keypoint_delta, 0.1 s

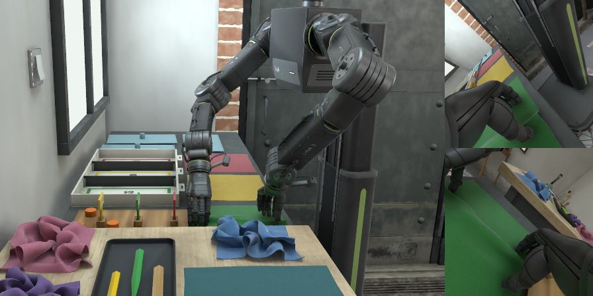R -33 488 1171, 0 100 -1, 9 -1 -100, 54, tips 12 4 105, 17 67 106, 4 74 105, -10 74 102, -23 75 92. L 154 489 1186, -1 100 1, 9 1 -100, 49, tips 12 -9 105, 18 -69 106, 3 -72 105, -11 -73 102, -23 -74 92. Base. Camera 501, 1 25 97, 100 -3 0

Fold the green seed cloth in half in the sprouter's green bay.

R500503500504500444495501552t503540490i500484497m500488499r500494500l500495500 L500502501497499533503500468t502476496i500510499m500509500r500507500l500506500 B500500500
